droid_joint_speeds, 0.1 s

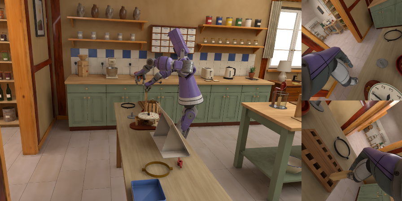R joints 54 78 -71 127 27 -44 30, 406 -272 150, 24 -25 -94, 82 57 6, 0, tips 15 37 124, 16 56 125, 6 44 67, -10 41 58. L joints 47 107 -30 115 105 -54 1, 374 400 373, 0 0 -100, -96 26 0, 21, tips 15 -22 124, 15 -72 125, 6 -43 74, -10 -40 66. Torso joints 526. Base. Camera 50 2291 779, 11 -95 -27, -99 -13 5

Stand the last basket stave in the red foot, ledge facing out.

[0.17, 0.04, -0.11, -0.07, 0.63, 0.45, -1.01, 1.00, 0.000, 0.000, 0.000, 0.000, 0.000, 0.000, 0.000, 0.001, -0.011, 0.000, 0.009, -0.016, 0.00, 0.00, 0.00, 0.00, 0.00, 0.00, 0.00, 0.78, 0.000, 0.000, 0.000, 0.000, 0.000, 0.000, 0.000, 0.000, 0.000, 0.000, 0.000, 0.000, 0.000, 0.000, 0.000, 0.00]
